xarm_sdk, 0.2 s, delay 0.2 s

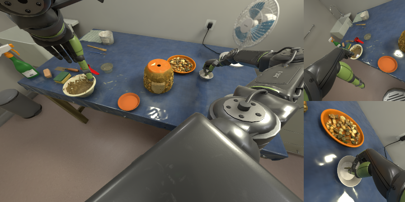R 327 -740 825, 0 -1 -100, 96 -26 0, 0, tips 20 33 126, 20 41 110, 5 41 64, -10 37 59, -22 38 54. L 422 -43 1148, 0 0 -100, -100 0 0, 96, tips 15 12 123, 21 -106 124, 4 -106 125, -13 -107 122, -28 -104 102. Camera 78 -47 1354, 45 -34 -82, -60 -80 0
right.set_servo_cartesian([326.6, -740.3, 825.1, -180.0, 0.9, 74.8])
right.set_gripper_position(0)
right.move_thumb(19.5, 33.3, 126.2)
right.move_index(20.2, 40.6, 110.1)
right.move_middle(5.4, 40.5, 63.7)
right.move_ring(-9.9, 37.5, 58.9)
right.move_little(-22.2, 37.8, 54.2)
left.set_servo_cartesian([421.8, -42.9, 1148.4, 179.9, 0.1, -90.0])
left.set_gripper_position(850)
left.move_thumb(15.0, 12.0, 123.1)
left.move_index(21.1, -105.6, 124.2)
left.move_middle(4.0, -106.2, 125.3)
left.move_ring(-12.6, -106.9, 121.5)
left.move_little(-28.2, -104.4, 102.2)

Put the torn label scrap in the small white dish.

right.set_servo_cartesian([324.0, -741.9, 826.0, -179.3, 4.9, 74.8])
right.move_thumb(24.3, 47.0, 121.4)
right.move_index(19.1, 33.3, 104.9)
right.move_middle(5.4, 40.5, 63.6)
right.move_ring(-9.9, 37.7, 59.4)
right.move_little(-21.9, 37.7, 54.7)
left.set_servo_cartesian([421.8, -43.0, 1148.4, 179.9, 0.1, -90.0])
